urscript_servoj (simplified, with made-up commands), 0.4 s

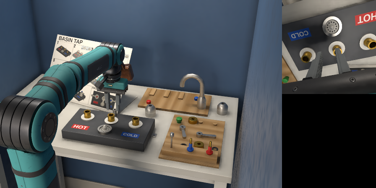R joints -2 -8 107 1 81 0, 572 16 127, 0 1 -100, -3 100 1, 29. Camera -547 -460 837, 84 27 -47, 31 -95 0
servoj([-0.0279, -0.1422, 1.8724, 0.0094, 1.4074, -0.0062])
rq_move(188)

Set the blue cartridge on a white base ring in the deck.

servoj([0.2107, -0.1600, 1.8849, 0.0019, 1.4145, -0.2443])
